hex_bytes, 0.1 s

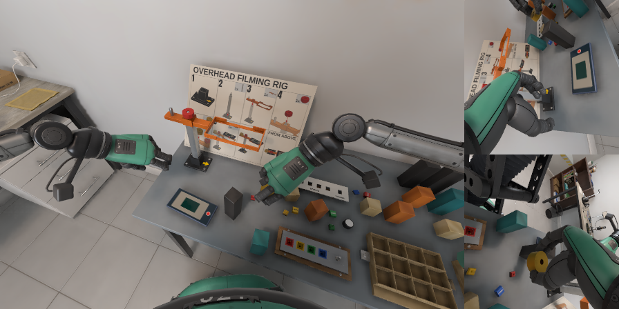R 99 418 224, -23 94 26, -75 0 -66, 35, tips 15 21 124, 24 70 126, 6 72 125, -10 42 56, -22 42 51. L -215 422 299, 0 94 34, -100 4 -9, 46, tips 15 -16 124, 23 -78 125, 6 -77 125, -10 -40 66, -21 -39 60. Base. Head -5 46. Camera 564, 1 78 63, 100 -1 0

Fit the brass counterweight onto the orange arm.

73A81270B800800800C98800800800800800800800800800800800800800800800800800800800800800845800800800800800800800800800800800800800800800800800800800800
